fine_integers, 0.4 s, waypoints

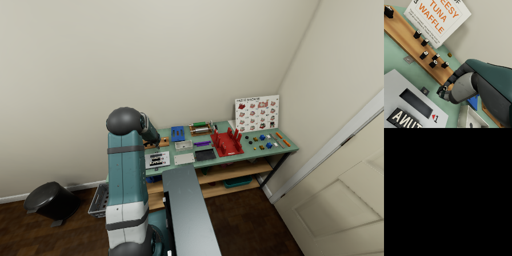R -2 -579 69, -6 0 -100, -4 -100 1, 4, tips 15 33 124, 15 61 125, 6 44 70. Base. Head -105 41. Camera -82 92 797, -20 -73 -66, -97 26 0
-231,-57939,6920,31344,-686,-987,397,1509,3350,12438,1542,6104,12532,632,4391,6979,0,0,0,-18345,7206

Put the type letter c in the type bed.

-1337,-57433,6720,31368,-729,-1084,0,1499,3699,12360,1531,5783,12445,619,4367,7026,13,0,9,-18340,7206
